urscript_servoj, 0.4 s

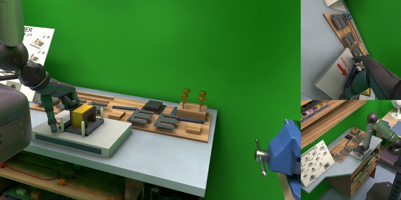R joints -24 47 4 127 55 -39 -45, 436 84 44, 1 -38 -93, 99 11 -3, 96, tips 15 -12 123, 23 120 117, 4 118 123, -10 40 66, -21 39 59. Torso joints 821. Base. Camera -103 -341 361, 89 29 -34, 33 -94 6
servoj([-0.4134, 0.8281, 0.0672, 2.2111, 0.9595, -0.6848, -0.7883])
rq_move(0)
set_thumb([0.015, -0.012, 0.123])
set_index([0.023, 0.120, 0.117])
set_middle([0.004, 0.118, 0.123])
set_ring([-0.010, 0.040, 0.066])
set_little([-0.021, 0.039, 0.059])
set_torso([0.821])
set_base([0.000, 0.000, 0.0000])

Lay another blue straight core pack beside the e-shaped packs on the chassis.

servoj([-0.2806, 0.8018, 0.1348, 2.2487, 0.7159, -0.6465, -0.6341])
set_middle([0.004, 0.118, 0.124])
set_little([-0.021, 0.039, 0.060])
set_base([0.000, 0.000, -0.0001])
